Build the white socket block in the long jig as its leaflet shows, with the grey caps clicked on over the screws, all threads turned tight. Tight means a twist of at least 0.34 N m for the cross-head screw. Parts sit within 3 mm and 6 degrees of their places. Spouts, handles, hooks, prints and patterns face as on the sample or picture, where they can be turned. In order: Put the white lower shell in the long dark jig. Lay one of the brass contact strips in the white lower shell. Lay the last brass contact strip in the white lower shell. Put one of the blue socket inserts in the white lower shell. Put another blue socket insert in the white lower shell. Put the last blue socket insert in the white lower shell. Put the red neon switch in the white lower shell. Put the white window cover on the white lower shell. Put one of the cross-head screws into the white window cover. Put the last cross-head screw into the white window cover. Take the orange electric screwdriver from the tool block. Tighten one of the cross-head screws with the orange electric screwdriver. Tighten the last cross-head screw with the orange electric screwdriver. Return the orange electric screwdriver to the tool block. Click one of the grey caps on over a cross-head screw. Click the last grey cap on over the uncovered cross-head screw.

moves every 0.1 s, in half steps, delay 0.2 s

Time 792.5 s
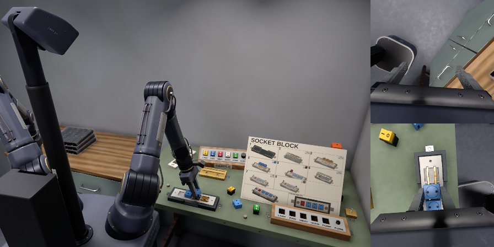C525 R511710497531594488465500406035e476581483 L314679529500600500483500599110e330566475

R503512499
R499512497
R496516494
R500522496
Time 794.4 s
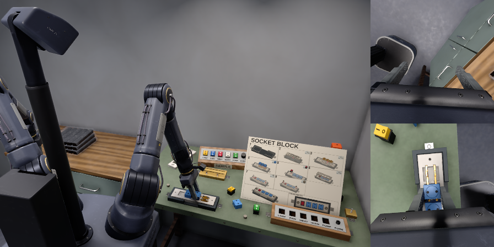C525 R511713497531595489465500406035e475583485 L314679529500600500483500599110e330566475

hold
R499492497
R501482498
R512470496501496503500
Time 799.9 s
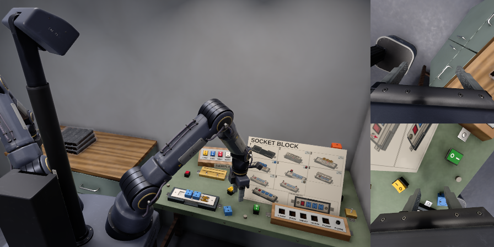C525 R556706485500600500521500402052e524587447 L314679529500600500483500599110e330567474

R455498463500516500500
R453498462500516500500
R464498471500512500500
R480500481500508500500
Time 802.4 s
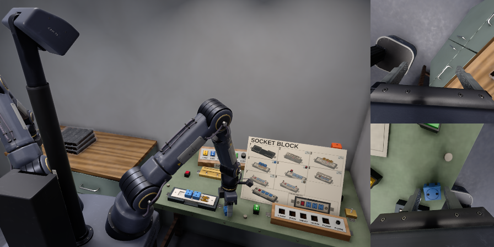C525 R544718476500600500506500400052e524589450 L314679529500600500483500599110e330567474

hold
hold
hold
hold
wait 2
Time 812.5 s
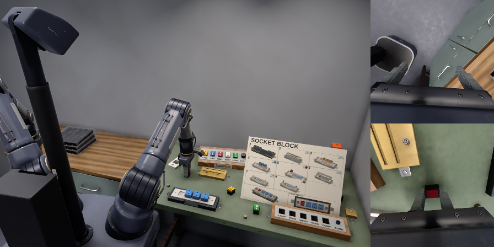C525 R500718546501600500462500408030e493602493 L314679529500600500483500599110e330566474

R499436497
R496428477
R491438442
R485462412499498502500e507436445
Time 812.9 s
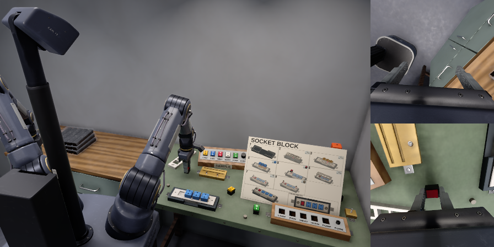C525 R500707545501600500462500408030e492594488 L314679529500600500483500599110e330566474

R481484398e508444447
R480500393500498500500e503456454
R480506389500496500500
R479506397
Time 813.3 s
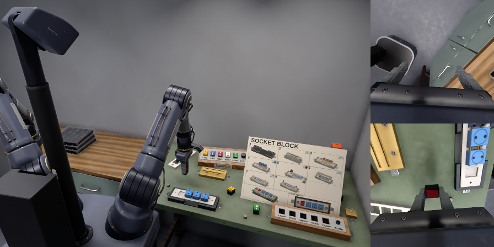C525 R496703526500600500463500407030e493582478 L314679529500600500483500599110e330566474

R481504406
R485502425498498499500
R490502449
R495502470
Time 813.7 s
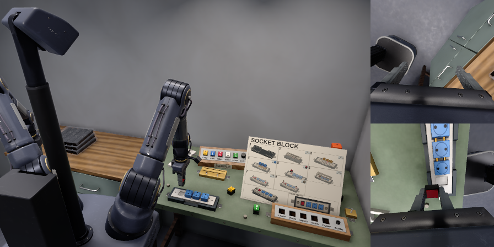C525 R493704507500600500464500407030e491576471 L314679529500600500483500599110e330566474

R499500487
hold
hold
hold
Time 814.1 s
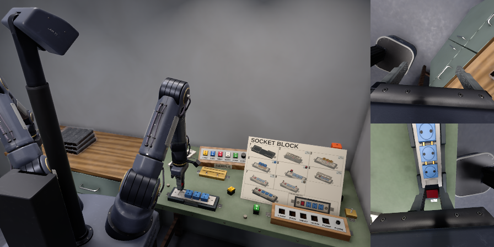C525 R492704504501600500465500406030e491575470 L314679529500600500483500599110e330567474

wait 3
R501508498
R501518498
R501532498
R501538498
R501532498502500501500
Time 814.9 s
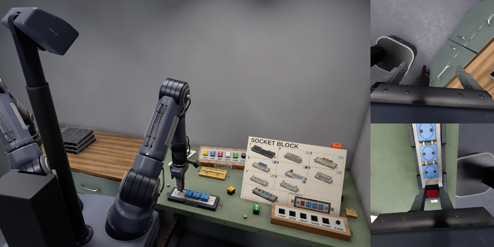C525 R492707504500600500465500406030e491577473 L314679529500600500483500599110e330566474

R501520498
R503512499
R504508500
R499506497
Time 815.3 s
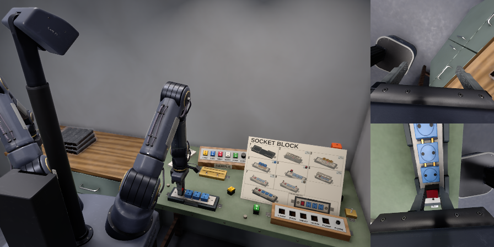C525 R492713504500600500465500406030e492581476 L314679529500600500483500599110e330566474

R495508496
R495518496
R499526497
R501528496
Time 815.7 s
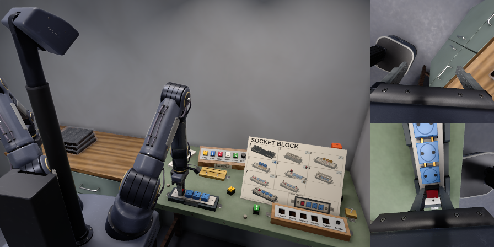C525 R492714504501600500465500406030e491581477 L314679529500600500483500599110e330566475

hold
R501516496
R501506496
R501504496
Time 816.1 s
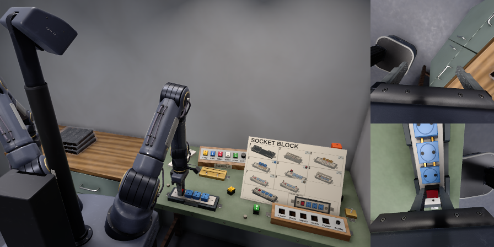C525 R492714504501600500465500406030e491581477 L313679529500600500483500599110e330567475

hold
hold
hold
hold
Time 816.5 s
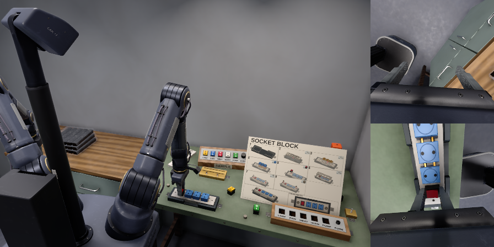C525 R492714504500600500465500406030e491581477 L314679529500600500483500599110e330567474

R499504497500500500540
R499504497500500500540
R499504497500500500540
R501504496500500500540
R501500496500500500537
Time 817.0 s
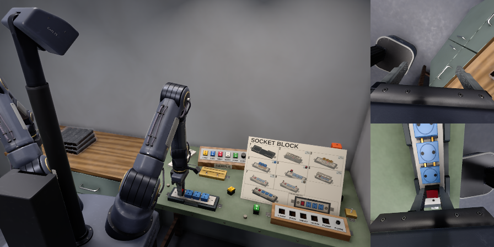C525 R492714504500600500465500406041e491581478 L314679529500600500483500599110e330567474

hold
hold
hold
R500492500
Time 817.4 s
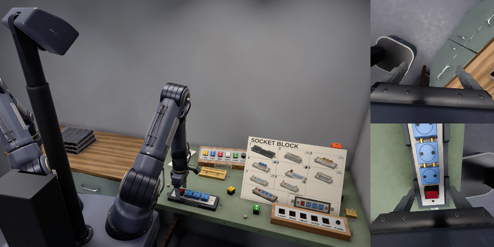C525 R492714504500600500465500406078e491581478 L314679529500600500483500599110e330566474

R500480500
R500466515503492499500
R503456542505480498500e504482478
R503460574507466494500e502496494
R503478600507456492500
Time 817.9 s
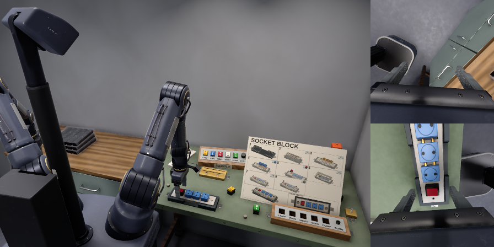C525 R492709506501600501468501405078e491578474 L314679529500600500483500599110e330566474

R503496615508450490500
R504500620509448488500
R504500620508446486500
R504500620509446484500
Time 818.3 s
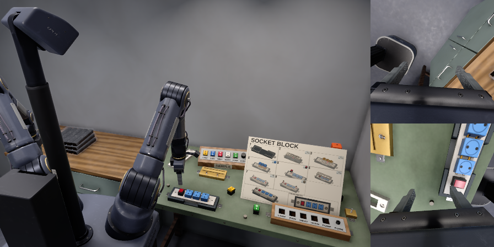C525 R493705527505600507499507400078e491583480 L314679529500600500483500599110e330566475

R504500620507446483500
R504498620507446483500
R505498618505448483500e497564544
R504498620505448483500e495572545
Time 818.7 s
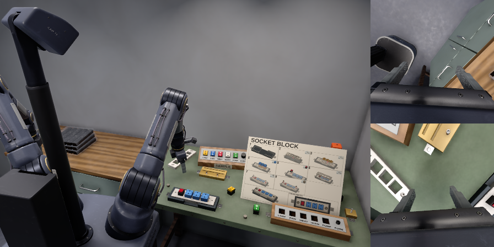C525 R493706552512598515538509408078e489593489 L314679529500600500483500599110e330566474

R504500614503452482500e489576545
R503498600503456482500e484574541
R502498581503466486500
R502498555502476490500
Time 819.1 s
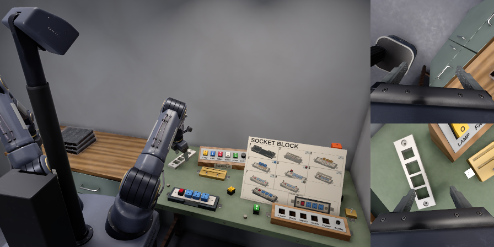C525 R494706576518596522568504427078e487608498 L314679529500600500483500599110e330566474

R503498529502486494500
hold
R502498501
hold
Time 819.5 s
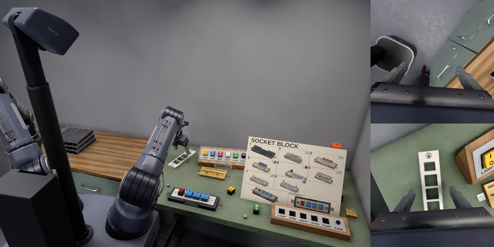C525 R494705586520595526579500439078e485614501 L314679529500600500483500599110e330566474

hold
hold
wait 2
R499512497
R499526497
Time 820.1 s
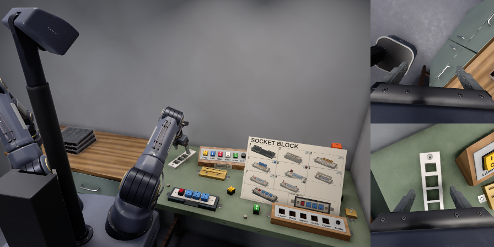C525 R494705586520595526579500439078e485615501 L314679529500600500483500599110e330566474

R499548497
R501560498
R500556496
R501536498
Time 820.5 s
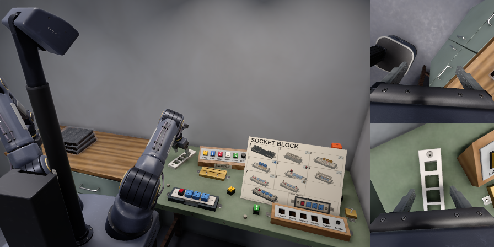C525 R494714586520595526579500439078e484620503 L314679529500600500483500599110e330566474

R501516498
hold
hold
hold
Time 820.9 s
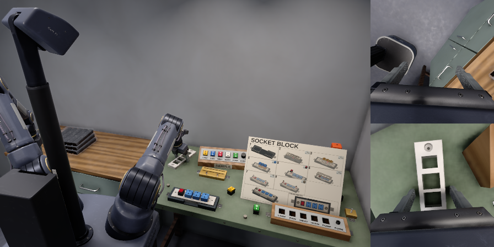C525 R494719586520595526579500439078e484624504 L314679529500600500483500599110e330566474

hold
R501498498500500500473
hold
hold
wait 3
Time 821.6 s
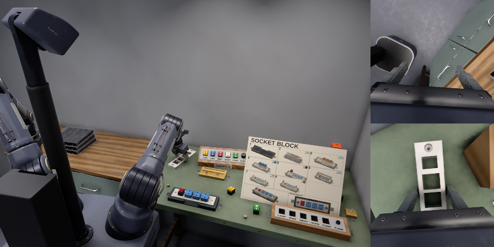C525 R494719586520595526579500439058e484624504 L314679529500600500483500599110e330566474

R501496496
R501486498500500500493
R501470498
R500444496
R501426486498492499504
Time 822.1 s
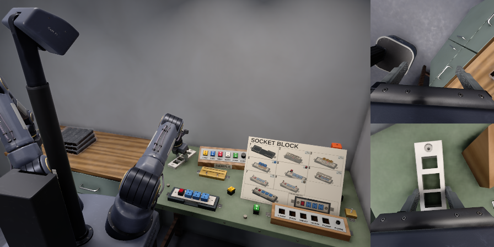C525 R494718586520595526579500439058e484622503 L314679529500600500483500599110e330566474

R510430454494470500500
R519452419487446501500
R527476395484430502500
R527492390485426505500
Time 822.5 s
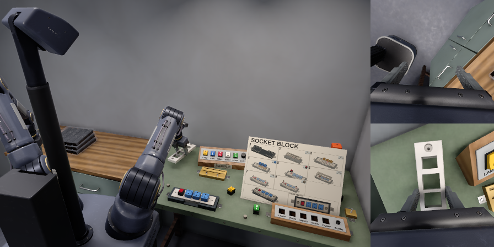C525 R495705581517595525587498450058e491607496 L313679529500600500483500599110e330566474

R526500386488422504500e595470424
R524500387491422505500
R524500385493420506500
R526498387497422507500
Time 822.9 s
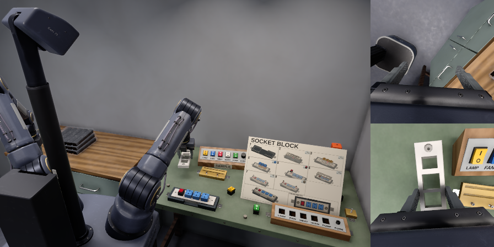C525 R500704559502598521600497501058e509599481 L314679529500600500483500599110e330566474

R526500387500422506500
R526500387503422508500
R524500387505420509500
R523498393509424510500
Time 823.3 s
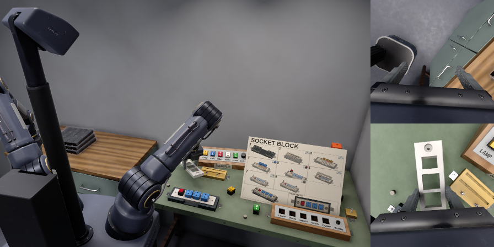C525 R505703536487598517584502553058e524598462 L314679529500600500483500599110e330567474

R521498405510434508500
R517498425510448508500e533518427
R510498448507462505500e523514449
R505500465505476504500e514512469
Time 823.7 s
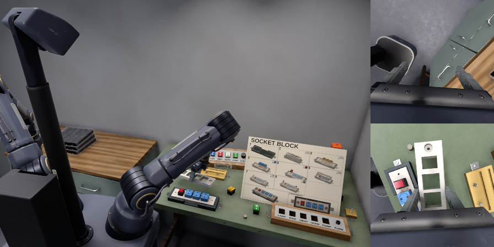C525 R510703516474596513549501587058e533600444 L314679529500600500483500599110e330567474

Re508508486
R500500494
R501498498
hold
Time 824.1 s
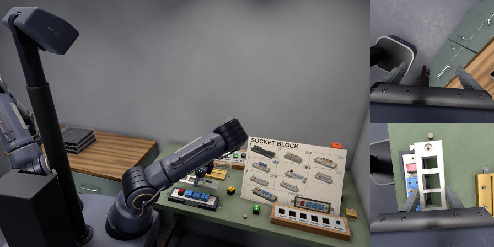C525 R511703510469594512535500594058e536602439 L314679529500600500483500599110e330566475

hold
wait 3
R494500487
R489502474
R482506454
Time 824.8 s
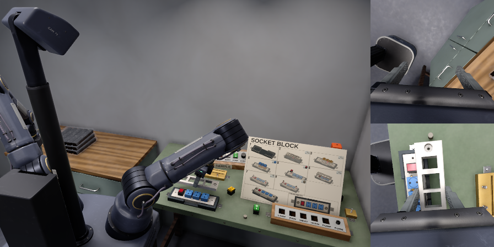C525 R511703509469595512535500594058e535602439 L314679529500600500483500599110e330566475

R479510444
R483516452
R488522470500498500500
R493524486
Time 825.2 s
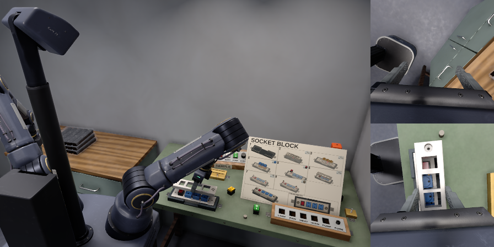C525 R507706500470595512536500593058e535599434 L314679529500600500483500599110e330566475

R498520495
R501514498
R503510499
R498508499
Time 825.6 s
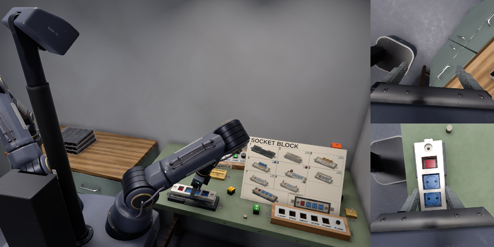C525 R507710498469595512535500594058e536601435 L314679529500600500483500599110e330566475

R494508498
R495512496
R499514497
hold
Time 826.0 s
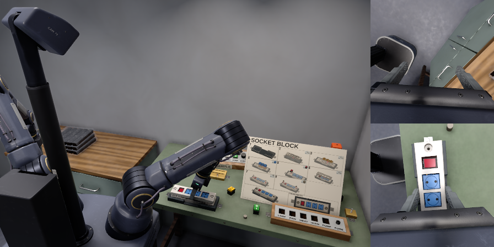C525 R506712498470595512535500594058e536602436 L314679529500600500483500599110e330566475

R502502501
hold
hold
R501500498500500500510
